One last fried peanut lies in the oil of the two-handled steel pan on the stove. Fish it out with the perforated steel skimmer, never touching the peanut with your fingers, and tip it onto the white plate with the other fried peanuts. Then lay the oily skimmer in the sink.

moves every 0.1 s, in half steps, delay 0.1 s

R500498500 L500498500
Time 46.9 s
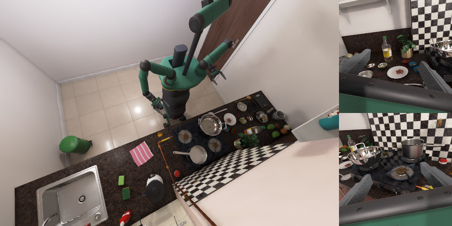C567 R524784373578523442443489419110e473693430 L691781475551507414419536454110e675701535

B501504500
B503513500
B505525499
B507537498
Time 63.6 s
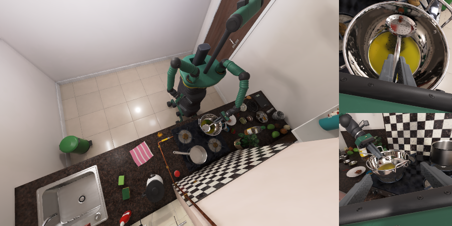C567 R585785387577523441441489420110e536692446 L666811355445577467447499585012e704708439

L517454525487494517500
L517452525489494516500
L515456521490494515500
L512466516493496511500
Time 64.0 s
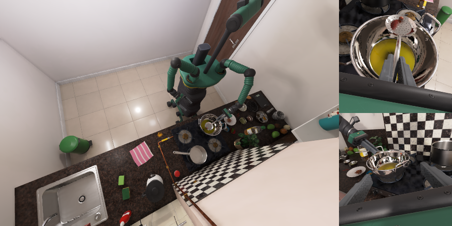C567 R585785387577523441441489420110e536692446 L669802359439566457443500582012e715703446

L507478512494498510500
L504488507
hold
hold
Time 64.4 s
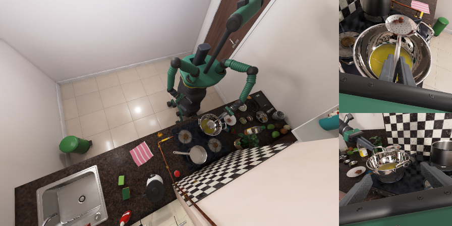C567 R585785387577523441441489420110e536693446 L671797361435560453441500581012e721701450

L499496503
hold
hold
L510498508500498500500
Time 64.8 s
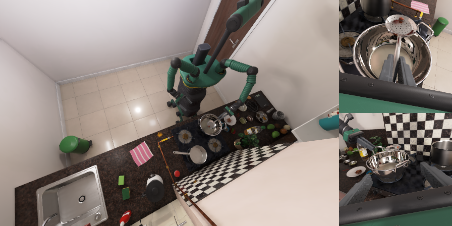C567 R585785387577523441441489420110e536693446 L671797361435561454442500581012e721701450

L519498517500496500500
L535496528500492500500
L550494540498490501500
L567492554498486501500
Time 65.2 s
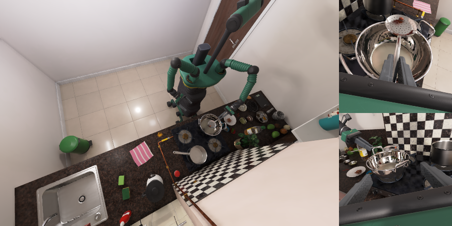C567 R585785387577523441441489420110e536693446 L675797364437561452439500579012e723700452

L582494563500482500500
L588494566500482500500
L586494567501482502500
L586496567501480502500
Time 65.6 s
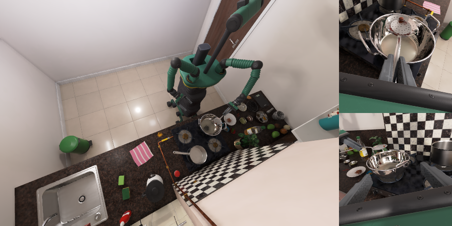C567 R585785387577523441441489420110e536693446 L690796376444561444429501571012e733695465

L586498567500480500500
L584502564500482500500
L583506562500482500500
L581518559500482500500
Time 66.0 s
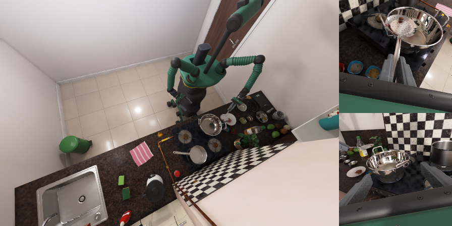C567 R585785387577523441441489420110e535693446 L709796390453561436420501560012e739691479

L579530555502484499500
L576544553503486498500
L573554549502488496500
L571560549502488496500
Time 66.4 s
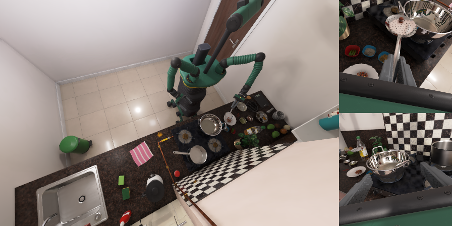C567 R585785388577523441441489420110e535693446 L725803401461562432413501550012e744694488

L572560548502486496500
L571560549502486496500
L571560549502488496500
L570562547504488495500
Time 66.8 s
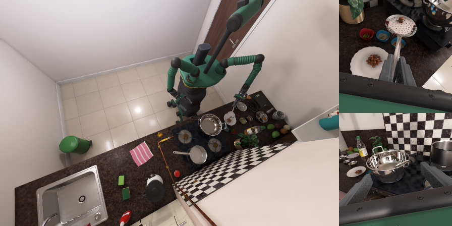C567 R586785387577523441441489420110e536693446 L738815410468564430410502543012e752703493

L571562546505488497500
L569560545504488495500
L569560545502486496500
L565560543502486496500
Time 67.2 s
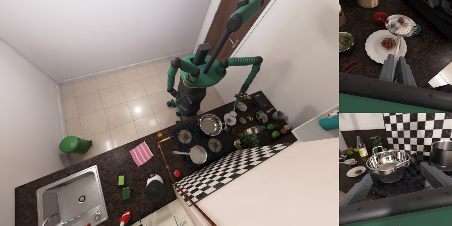C567 R586785387577523441441489420110e536693446 L755830421476567429406503534012e757713497

L557556538502488496500
L542548528502492496500
L531538521502494496500
L517526513
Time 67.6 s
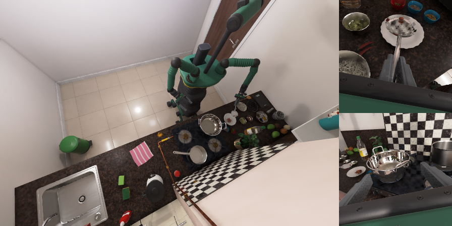C567 R586785388577523441441489420110e536693446 L767843428483568429404504527012e760723501

L507514508
hold
hold
L498496501
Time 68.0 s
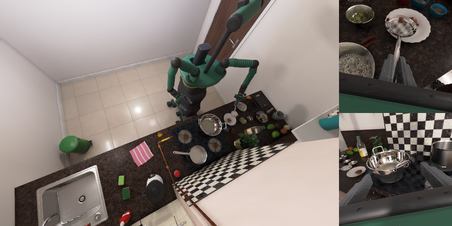C567 R586785387577523441441489420110e536693446 L769847430485569429403505525012e761727501

hold
hold
hold
L497496502
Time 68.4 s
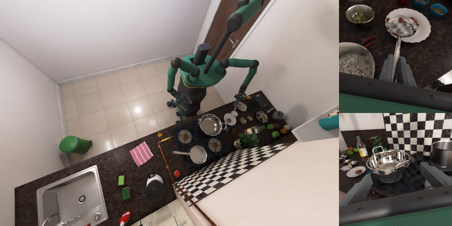C567 R586785387577523441441489420110e536693446 L769847430485569429403505525012e761727501

L496496500
hold
hold
hold
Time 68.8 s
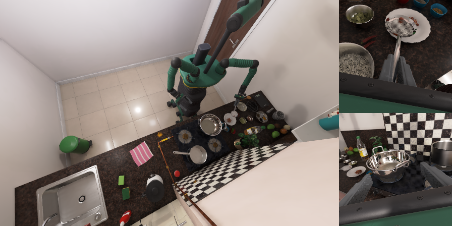C567 R586785388577523441441489420110e536693446 L769847430485569429403505525012e761727501

L498496501502500499500
L498498501505500497500
L497500499511500491500
L496502498515500486500
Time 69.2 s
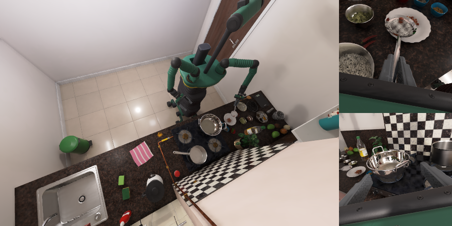C567 R586785388577523441441489420110e536693446 L769847430486570430403505525012e761726501

L494496494520500483500
L493490492522498482500e491466485
L490482492525500483500e488460479
L486476492525502483500e476450447
